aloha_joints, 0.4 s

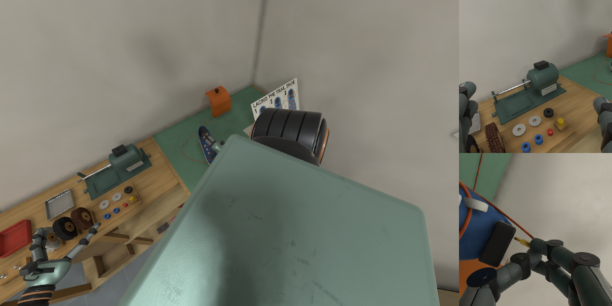R joints -15 23 66 -138 -41 138, 467 -504 956, 93 -35 5, 14 49 86, 0, tips 0 -2 143, 12 2 145, -12 -1 144. L joints 5 12 87 86 -53 -1, 589 134 1075, 62 -76 -19, -78 -59 -20, 126, tips 0 75 145, 12 -74 147, -12 -74 147. Torso joints 901. Base. Head -62 57. Camera 85 -63 1649, 25 -48 -84, -89 -46 0
[0.084, 0.205, 1.517, 1.508, -0.922, -0.022, 1.00, 0.000, 0.075, 0.145, 0.012, -0.074, 0.147, -0.012, -0.074, 0.147, -0.269, 0.393, 1.147, -2.412, -0.724, 2.410, 0.00, 0.000, -0.002, 0.143, 0.012, 0.002, 0.145, -0.012, -0.001, 0.144, 0.901, 0.000, 0.000, 0.000, -1.089, 0.998]

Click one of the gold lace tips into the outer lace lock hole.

[0.085, 0.204, 1.516, 1.507, -0.923, -0.022, 1.00, 0.000, 0.075, 0.145, 0.012, -0.074, 0.147, -0.012, -0.074, 0.147, -0.247, 0.384, 1.100, -2.446, -0.741, 2.440, 0.00, 0.000, 0.022, 0.126, 0.012, -0.020, 0.133, -0.012, -0.020, 0.133, 0.901, 0.000, 0.000, 0.000, -1.087, 0.999]
